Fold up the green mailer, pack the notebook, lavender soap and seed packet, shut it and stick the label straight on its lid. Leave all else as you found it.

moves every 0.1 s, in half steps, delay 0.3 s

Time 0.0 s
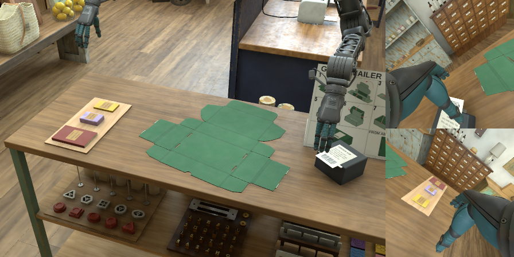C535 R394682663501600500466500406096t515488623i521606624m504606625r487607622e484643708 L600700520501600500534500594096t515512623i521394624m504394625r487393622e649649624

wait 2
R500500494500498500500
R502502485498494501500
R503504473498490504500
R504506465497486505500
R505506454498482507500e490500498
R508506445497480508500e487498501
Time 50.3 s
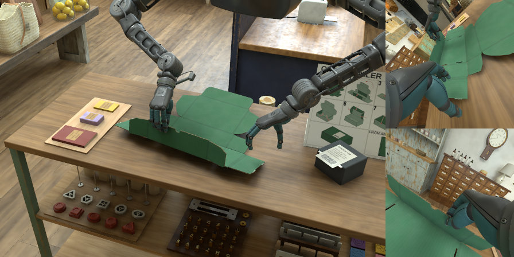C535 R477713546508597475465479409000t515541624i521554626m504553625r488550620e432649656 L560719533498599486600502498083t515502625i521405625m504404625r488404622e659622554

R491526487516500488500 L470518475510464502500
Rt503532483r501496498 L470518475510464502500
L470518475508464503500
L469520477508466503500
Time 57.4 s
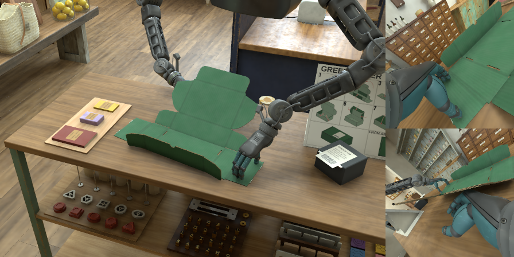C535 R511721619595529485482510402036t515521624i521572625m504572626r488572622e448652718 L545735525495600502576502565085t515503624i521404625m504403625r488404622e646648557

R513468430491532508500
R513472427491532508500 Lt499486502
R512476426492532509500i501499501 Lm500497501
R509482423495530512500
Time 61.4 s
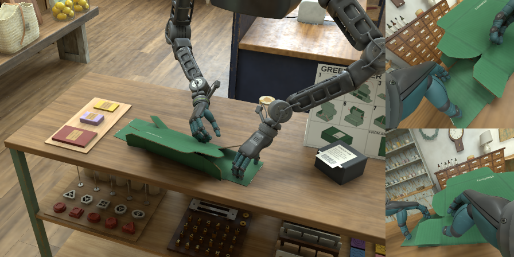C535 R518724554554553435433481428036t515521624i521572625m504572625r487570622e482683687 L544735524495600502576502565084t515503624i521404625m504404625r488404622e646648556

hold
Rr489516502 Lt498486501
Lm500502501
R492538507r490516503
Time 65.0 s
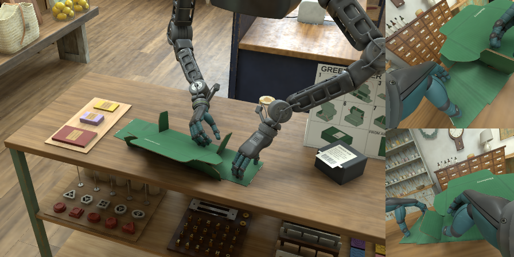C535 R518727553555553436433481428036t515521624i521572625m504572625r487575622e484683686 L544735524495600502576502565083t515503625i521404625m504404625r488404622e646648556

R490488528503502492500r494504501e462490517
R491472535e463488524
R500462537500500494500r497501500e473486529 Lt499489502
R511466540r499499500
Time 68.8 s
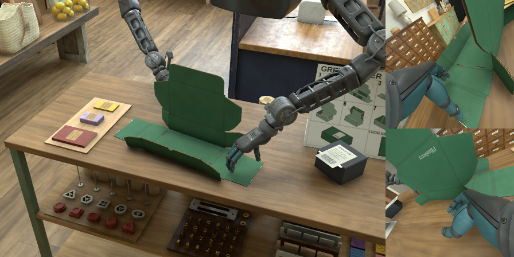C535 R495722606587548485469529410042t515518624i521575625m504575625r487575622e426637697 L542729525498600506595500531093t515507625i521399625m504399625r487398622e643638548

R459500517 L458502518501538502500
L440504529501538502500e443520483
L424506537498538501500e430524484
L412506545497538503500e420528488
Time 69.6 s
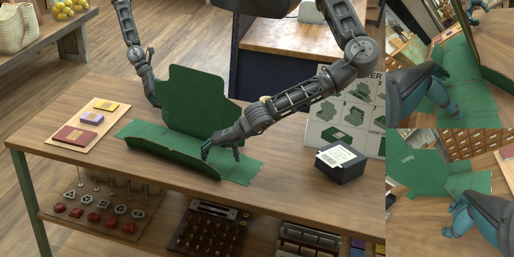C535 R478722615585552493471535411042t515518624i521575625m504575625r487575622e422625700 L522730534500600506597502474093t515507625i521399625m504399625r487398622e623643540

L456522523498516501500
L482530510498508501500
L497536503
L498530501e487510506
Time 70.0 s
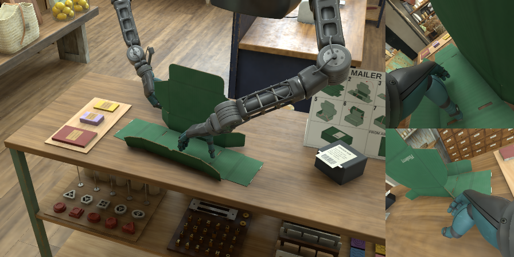C535 R478722615585552493471535411042t515518624i521575625m504575625r487575622e422625700 L503732544499600505587503450093t515507625i521399625m504399625r487398622e604649541

L506528500
Lt497496501i500501501m499500501
Lt497491502i499504501m499501501
Lt497487503i499507502m499503501
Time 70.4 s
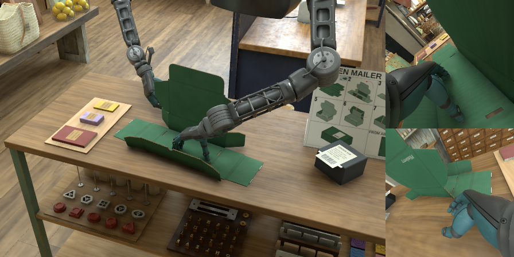C535 R477722615585552493471535411042t515518624i521575625m504575625r487575622e422625700 L500736545499600504585503447096t518512623i521399625m505400625r487398622e599651543

Lt497481504i499509502m499504501
Lt497483504i500505501
Lt497487503i500501500m499503501
R501498502 Lt497484503i500503500m498504501
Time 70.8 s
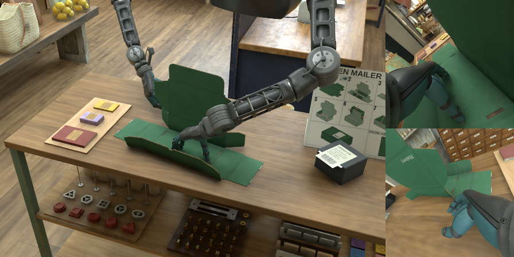C535 R478722615585552493471535411042t515518624i521575625m504575625r487575622e422625700 L500736545499600504585503447096t518512623i521402626m505400624r487398622e599651542

Lt497485503i500502500
Lt497487503i500501500m498503501
hold
R500500500 Lt497491502i500499500m498502501
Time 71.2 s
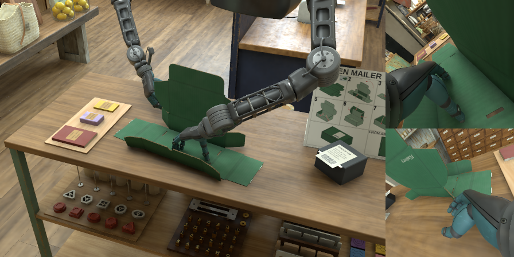C535 R478722615585552493471535411042t515518624i521575625m504575625r487575622e422625700 L500736545499600504585503447094t518511624i521404627m506399624r487398622e599651542

R490504482499500498500 Lt497488502i500500501m499503501
R479508460497500497500 Lt497490502
R471506448
R468502451 Lt497492502i500499499m498502501
R472500450m500504501 Lt497493502i500497499
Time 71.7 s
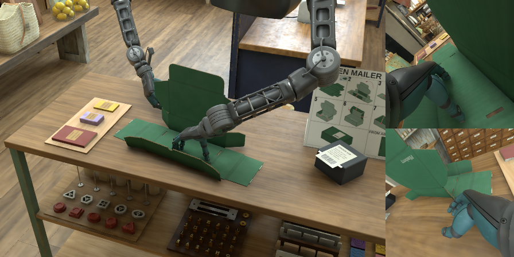C535 R477722613585552493471535411042t515518624i521575625m504575625r487575622e422626699 L500736545499600504585503447095t518511624i521404627m505399624r487398622e599651542

R478498447m500505501 Lt497494502m498500501
R479500449499500498500 Li500497499
R482500449m500502500 Lt497492502i501500500m499501501
R497502444498502494500 Lt497486503i500503500m500502501
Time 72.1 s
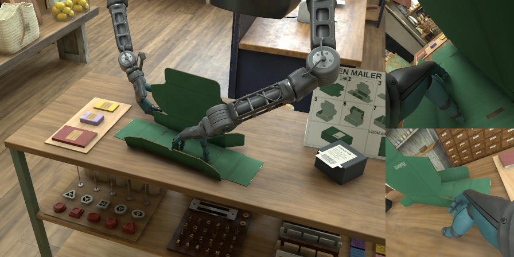C535 R470723602586551492471534410041t515518624i521575625m504574625r487575622e421629692 L500736545499600504585503447095t518512623i520404627m505400624r487398622e599651542

R508502442494502490500m500507501 Lt497482504i500505502m501503502
R525504449491502487500 Lt497483504i500505501
R541506456491500484500i501502501m500508501 Lt497482504
R547506469491502484500i501503501m500499500 Lt498485503i500502500
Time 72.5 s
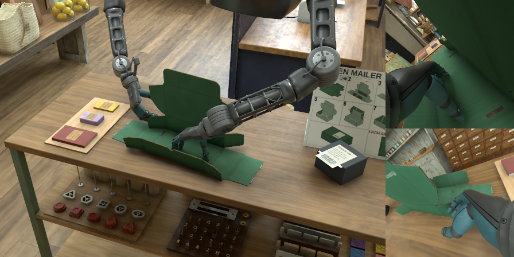C535 R466723592587549491471534411039t515518624i521575625m504570625r487575622e421632684 L499736544498600504585504448096t518512623i521402626m503400624r487398622e599651542

R550506478491504484500 Lt497489503i500499500m500502501
R536506490495502488500 Lt497492502i500498500m500501501
Lt497493502i500497500
R503500503m500499500
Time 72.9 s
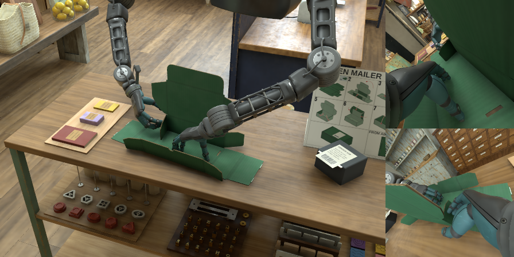C535 R473723581591539486473531409043t515518624i521574625m504579626r487575622e424641679 L500736544498600504585503448092t518510624i521405627m504400625r487398622e599651542

hold
hold
Lt497490503i500501500
R501502504i500499500 Lt498485503i500504500m501502501
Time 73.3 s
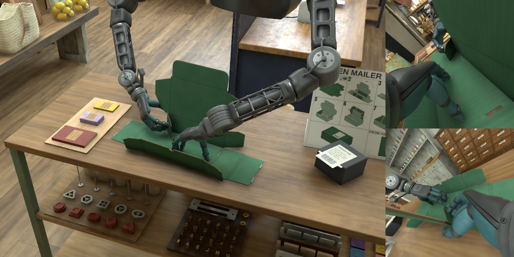C535 R478724579593534484473530408043t515518624i521576626m504576626r487575622e426645679 L500736544498600504585504448094t518511624i521403627m503400625r487398622e599651542

Lt498483504m501503501
Lt497488503i500502500m501502501
R501502504i500499499 Lt497492503i500499500m501501501
Lt497493502i500497500
Ri500499499 Lt497494502m500500501
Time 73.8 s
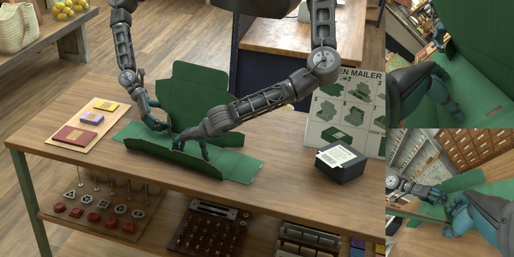C535 R478724579593534484473530408043t515518624i521576626m504575626r487575622e426644679 L500736544498600504585504448092t518510623i521405627m504400625r487398622e599651542

R504502505t500505500i500496500m500494500r500495500
R507502505 Lt497491502i500501500m500501501
R511504506t500505500r500495500 Lt497485503i500504500m500502501
R512504505t500504500i500496500m500500499r500495500 Lt498481504i500506501m501503501
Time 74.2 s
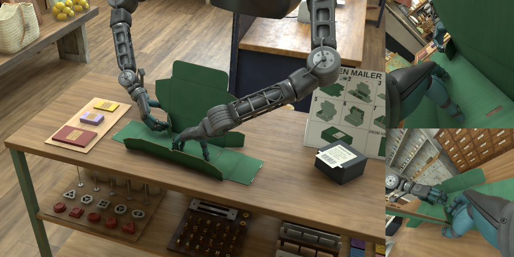C535 R478724580593534484473530408042t515518624i521575625m504575626r487575622e426645679 L500736544498600504585503448094t518511624i521403627m504400625r487398622e599651542

R512504505t500504500i500496500r500495500 Lt498485503i500503500m501502501
R512504505t500504500r500495500 Lt498489503i500499500m501501501
R512504505t500505500i500496500r500499500 Lt497488503i501500500m500502501
R512504505t500505500i500496500r500501500 Lt497489503i500499500
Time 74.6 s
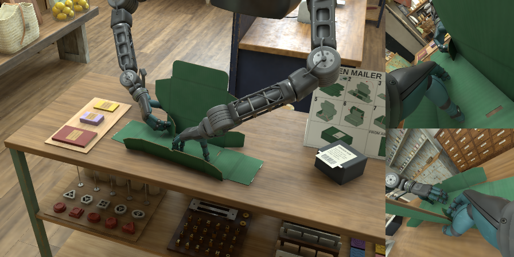C535 R479724580593534484473530408033t515523624i521571625m504571626r487570622e427645679 L500736544499600504585503448093t518511624i521405627m503400625r487398622e599651542

R514504507t500505500i500496500
R515504505t500504500i500496500 Lt497491502i500498500m500501501
R517504504t500505500i500496500 Lt497493502m500500501
R520504504i500496500 Lt497494502i500497499
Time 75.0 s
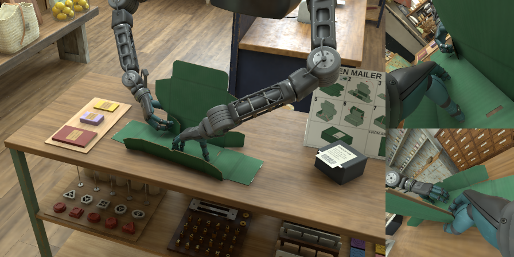C535 R481725580593534484473530408026t515529625i521566625m504573625r487567622e427646679 L500736544498600504585503448093t518510624i521405627m504400625r487398622e599651542

R521504503500500500500t500505500i500501500 Lt498490503i500499500m500500501
R521504503t500505500 Lt498485503i500502500m500501501
R518504503
Rt501505500 Lt498488503i500501500
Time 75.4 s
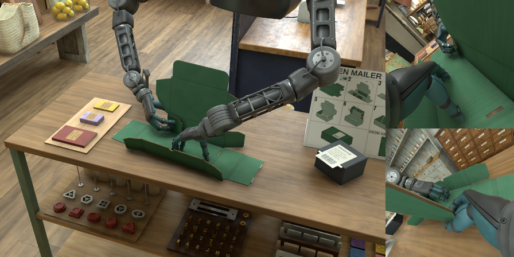C535 R483725581593534484473530408018t515534625i521562625m504573625r487568622e427646679 L500736544498600504585503448094t518512623i521404627m504401625r487398622e599651542

Rt501505500 Lt498491503i500499500m499499501
Rt501505500 Lt498493503i500498500
Rt501508497i500495499m500497500 Lt498494502m499499501
Rt501508497 Lt498494502i500498499m499498501
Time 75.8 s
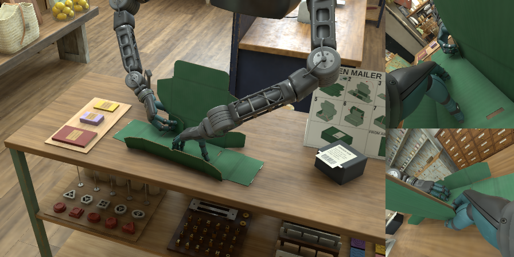C535 R484726581593533483473530408015t514538625i521564625m504573625r487569622e428647680 L500736544498600504585504447093t517511623i521404627m505401624r487398622e599651543

Rt501508496i500493498m500496499 Lt498494502
Rt501508497i499493498m500497499r500498499 Lt498490503i500500499m499499501
Rt501509496r500497499 Lt498484504i500502500m499501501
R511500501t501510496i499492498m500498500 Lt498477505i500506501m499503502
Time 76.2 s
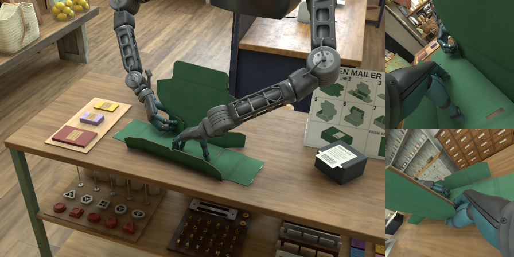C535 R484726581593533483473530408009t515543624i521563625m504570625r487569622e428647680 L500736544498600504585503447096t517513623i521402627m505402624r487398622e599651542

Rt502511496r500498500 Lm499503501
Rt501507498i500495499m500499500r500499500 Lt498481504i500502500m499502501
R506498500t500501500i500499500m500500499r501500500 Lt498486503i500498499m499501501
R502498499t500498500i500502500m500502500r500502500 Lt498488503i500497499m499500501
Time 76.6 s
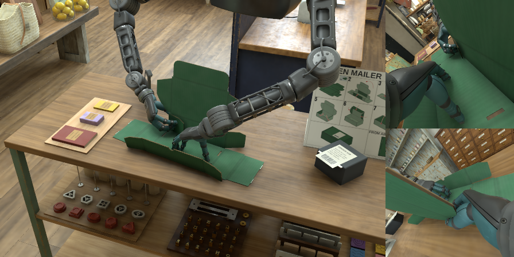C535 R484726581593533483473530408007t515543623i521562625m504568624r487569621e428647680 L500736544498600504585504447093t517512623i521406627m505402624r487398622e599651542

R499498498t500496500i500504500m500504500r500504500 Lt498488503
R496496498t501488500i500508500m500509501r500508500 Lt499484504i500499500m499501501
R493496498t501476500i500516500m500512501r500511500 Lt499477504i500504500m499504501
R492496499t502474499i500516499m500507500r500506500 Lt499478504i500503500m499503501
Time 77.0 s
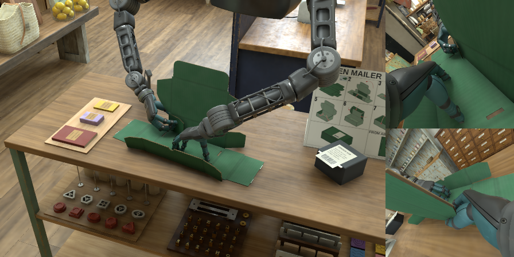C535 R484726581593533483473530408009t514541624i521563625m504568624r488570621e428647680 L500736544498600504585503447092t517511623i521407628m505402625r487398622e599651542

R492496499t502477498i500514499m501500500r500499500 Lt498483504i500502500m499503501
R490498501t502485498m500496500 Lt498487503i500499500m499502501
R490498501t500499500i500497500m500501500 Lt498490503i500498500m499501501
R489498502t499503502i500494501 Lt498493502i500497499
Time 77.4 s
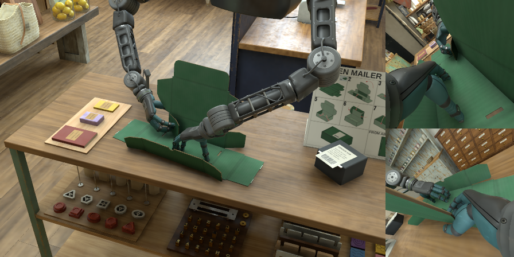C535 R483725580593533484473530408042t514521624i521578625m504579625r488580621e427646679 L500736544499600504585503447092t517510624i521406627m505401625r487398622e599651542

R489498502t499510502m500503500 Lt498494502i500497499m499500501
R487500503t500503501i500495500 Lt498493502
R484500509501500502500t500503500i500496500 Lt498491502i500498500m499500501
R475496514502498506500t500503500i500498500m500499500
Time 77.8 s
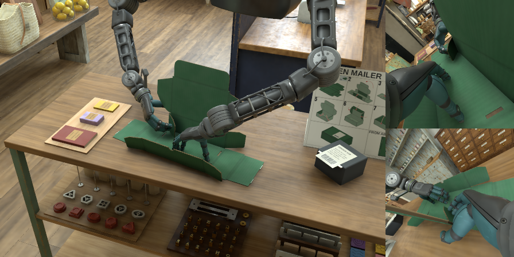C535 R481724580593534484473530408054t515511623i521580625m504579625r488576621e427645679 L500736544499600504585503447093t517510624i521405627m505400625r487398622e599651542

R464494523506498510500t501515498i500493499m500495499 Li500501500
R451492529508498515500t502527493i500486497m500491498 Lt499487503i500503500m499501501
R438490533509496519500t502529492i499483496m500489498 Lt499485503i500503500m499502501
R429492525506496522500t499490502i500505501m500500501 Lt499488503i500501500m499501501
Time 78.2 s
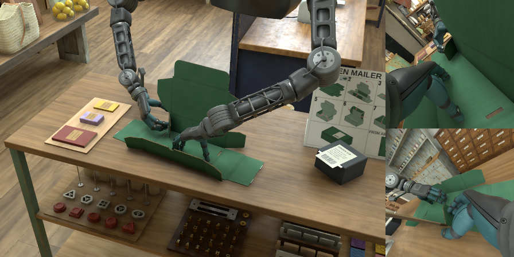C535 R477724581592536485473530408047t515516624i521576625m504580625r488576621e426643679 L500736544498600504585503447095t517511623i521402627m505401625r487398622e599651542

R420498503497496521500m500503502 Lt499491503i500499500m499500501
R416506480490496519500 Lt498492502i500498500
R416510456485498516500e510528481
R420512439484500512500e514538464 Lt498488503i500501500
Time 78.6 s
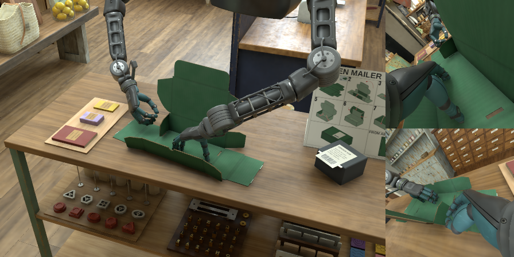C535 R464722586587548489471531409011t517541619i520563623m504570624r488576621e421633682 L500736544499600504585503447094t517512623i521404627m505401625r487398622e599651542

R430512429488500508500 Lm499501501
R435504416494500505500 Lt499482504i500504501m500502501
R442500410
R449500409 Lt499487503i500502500m499501501
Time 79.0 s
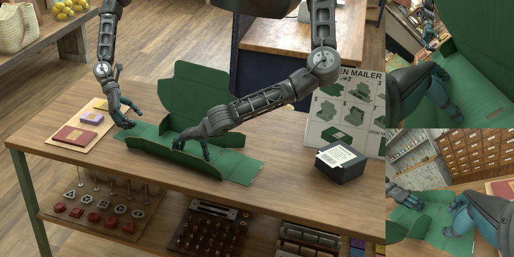C535 R446725578581557485469518407041t515519625i521575625m504575625r488576621e423637677 L500736544498600504585503447095t516512623i521403627m505401625r487398622e599651542

R456502413 Lt498490503i500499500
R473502420498502501500 Lt498492502i500498499m499500501
R507504435499502498500 Lt498493502
R539508453497502497500 Lt498494502i500498499m499499501
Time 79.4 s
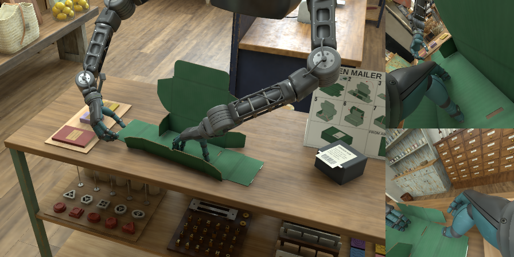C535 R433725558580558484470515406041t515519625i521575625m504575625r488576621e427643658 L500736544499600504585503447093t517511624i521404627m505401624r487398622e599651542

R550510478 Lt498492502i500498499m499500501
R549508505499500498500 Lt498489503i500499500
R536504532 Lt499485503i500501500m499502501
R529502549 Lt499480504i500504500m499503501
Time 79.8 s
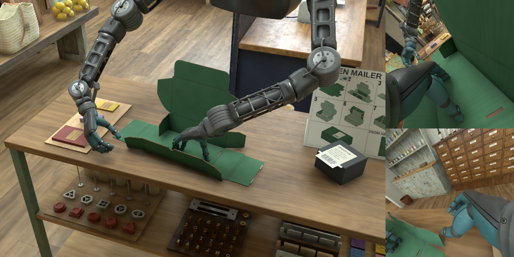C535 R434726543581557482469514406041t515519625i521575625m504575625r488576621e436647641 L500736544498600504585503447094t517511623i521405627m505401624r487398622e599651542

R532502552 Lt499482504i500504500
R541504547 Lt498487503i500502500m499501501
R549502534 Lt498490503i500499500
R554502522 Lt498493502i500497500m499500501
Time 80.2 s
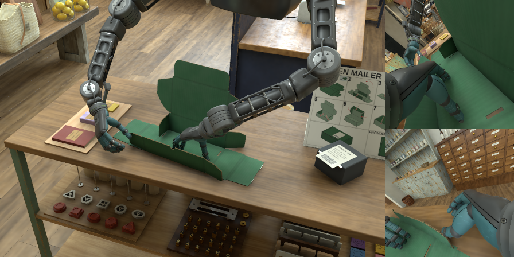C535 R442726547581556482469514406041t515519625i521575625m504575625r488576621e431646650 L500736544498600504585504447093t517510623i521404627m505401624r487398622e599651542

R558502505t501498500 Lt498494502
R557502490 Lt498494502i500497499m499499501
R555500478 Lt498495501
R548500476 Lt499492502i500499499m499499501
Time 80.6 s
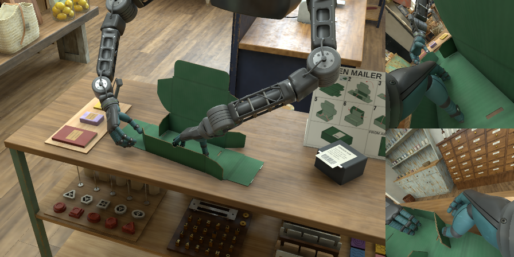C535 R452727555581556482469514406040t514519624i521575625m504575625r488576621e428645659 L500736544498600504585503447093t517511623i521404627m505401624r487398622e599651542

R528500486 Lt499486503i500501500m499501501
R509502498t501500500 Lt499480504i500504500m499502501
Lt499485504i500501500m499501501
Lt499488503i500498499m499500501
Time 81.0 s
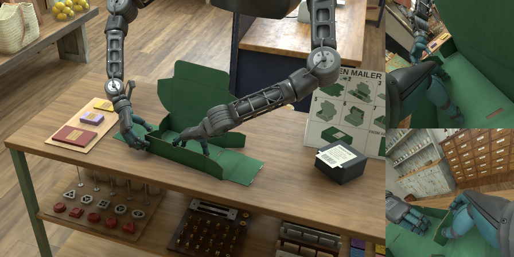C535 R464727551581556482470514406042t514518624i521575625m504575625r488576621e429646656 L500736544498600504585503447094t517512623i521404627m505402625r487398622e599651542

R501502502i500496500m500495500r500495500 Lt499492502i500495499m499499501
R503502500 Lt498489503i500497499m499500501
R506502498i500495500m500495500 Lt499483504i500502500m499502501
R505502496i500496500m500495500r500495500 Lt499474504i500508501m499505501
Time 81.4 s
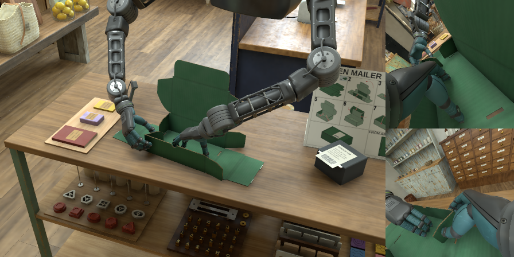C535 R465727550581556482470514406042t515518624i521575625m504575625r488576621e429646656 L500736544498600504585503447093t517511623i520406627m505401625r487398622e599651542

R505500496i500496500m500495500 Lt499478504i500506501m499504501
R505500496i500496500m500495500r500496500 Lt499484503i500502500m499502501
R505500496i500496500m500500499r500496500 Lt498489503i500499500m499501501
R506502498500498500500i500495500m500501500r500496500 Lt498491502i500498499
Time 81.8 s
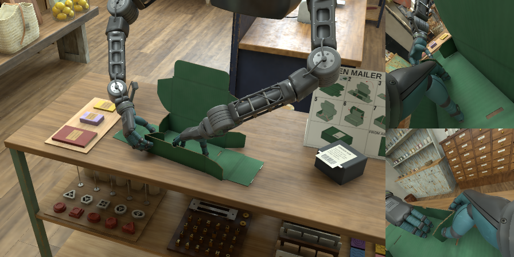C535 R465727549581556482470514406036t515518624i521569625m504568625r488569621e430646655 L500736544499600504585503447092t517510624i521406627m505401625r487398622e599651542

R506502498i500495500r500496500 Lt498493502i500497500m499500501
R506500495t501509499i500497499m500497500r500496500 Lt498494501i500496499
R506500495t502521496i500492497m500493498
R505502496t503532491i499487495m501490497 Lt498491502i500501500
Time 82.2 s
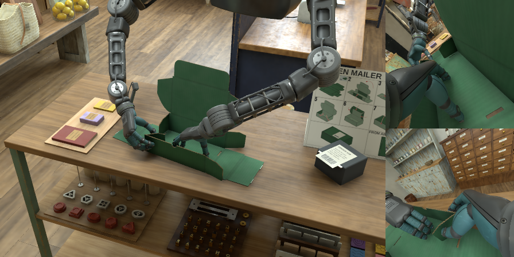C535 R466727548581556483470514406034t515517624i521565625m504567625r488564621e430646654 L500736544499600504585503447092t517510624i521405627m505401625r487398622e599651542

R503502497t503529490i499484494m501492497 Lt499492503i500499500
R506500498t501519493i499482493m501491497r500497500 Lt499493503
R504500499500498500500t499505499i500486495m500494499r500494500
R504500499t500506499i500485495m500494499 Li500499499
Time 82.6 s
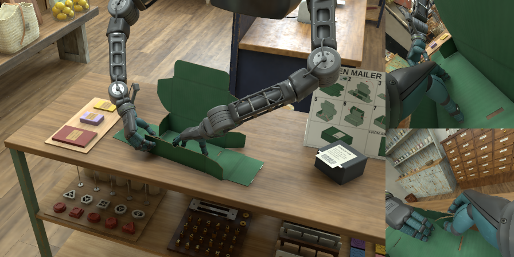C535 R467727546581556483470514405006t517538620i520558623m504560623r488561621e431646652 L500736544498600504585504447093t517511623i521404627m505401625r487398622e599651542

Rt500511496i500485494m500494498
Rt501517494i500485494m500494498 Lt498490503i500500499
Rt502520492 Lt499485504i500502500m499501501
Rm500495497r500495498 Lt499478504i500505500m499503501
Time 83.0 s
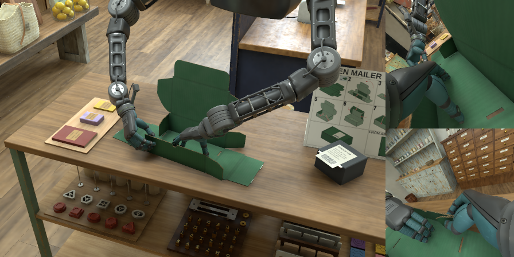C535 R467727546581556483471514405004t516536622i520555623m504556623r488556622e431646651 L500736544498600504585504447094t517512623i521404627m505402625r487398622e599651542

Rt502523491i499482493m500491497 Lt499481504i500503500m499502501
Ri498481492 Lt499485504i500499500m499501501
Rm501490497
Rt503524490i502480491m501490496
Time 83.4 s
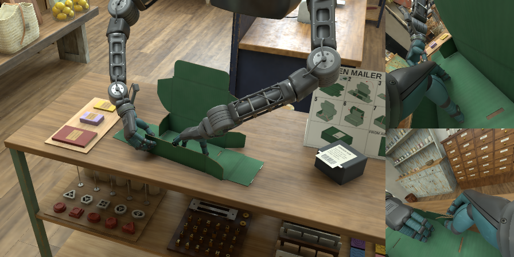C535 R467727546581556483471514405004t516537622i521554624m504556623r487555621e431646651 L500736544498600504585504447091t517511624i520408628m505402625r487398622e599651542

Lt498488503i500499499m499501501
Rt502526489i498482492 Lt498489503i500498499m499500501
Lt498490502
Rt501518494i498489495m500494497r500498499 Lt498491502
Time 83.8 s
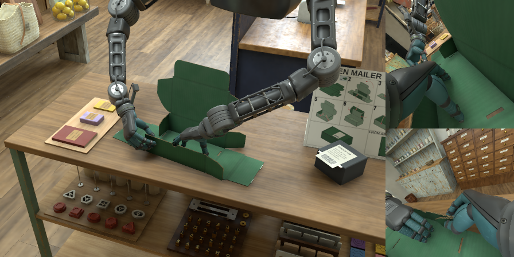C535 R467727546581556483471513405003t515535623i522553624m504554624r487554621e431646651 L500736544498600504585503447092t517510624i520406627m505401625r487398622e599651542

R508502506t500504499i500497499m500499499r500499500
R508502509t500498500i501501500m500502500r500502500 Lt499485504i500499500m499501501
R508504512t501497500i501504500m500504500r500504500 Lt498487503i500498499m499500501
R506504513502500499500t501494500i502509500m500509500r500509500 Lt498490503i500496499
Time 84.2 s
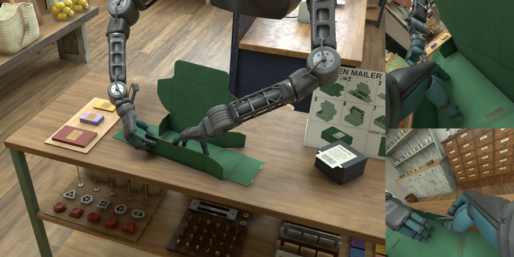C535 R467726546581556483471513405004t515535623i520553625m504554625r487554621e431646651 L500736544498600504585503447092t517511623i520407628m505402625r487398622e599651542

R503502513t501482500i501520500m500520500r500522500 Li500497499
R501502513t500483501i500523500m501520500r500521500
R499502511t500491501i499514500m501514500r501514500
R498502510i499504500m500503500r500503500
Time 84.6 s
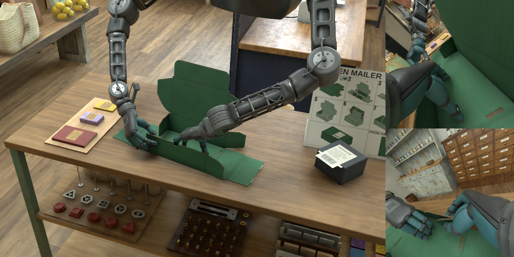C535 R468727547581556483471514405015t515530623i522559625m504561625r487561621e431646652 L500736544498600504585504447092t517510624i520406628m505401625r487398622e599651542

R501502510r500498500 Lt499487503i500499499
R501502510t500502500 Lt499481504i500502500m499503501
R501500510 Lt499479504i500503500
R499502511i499500500 Lt499480504
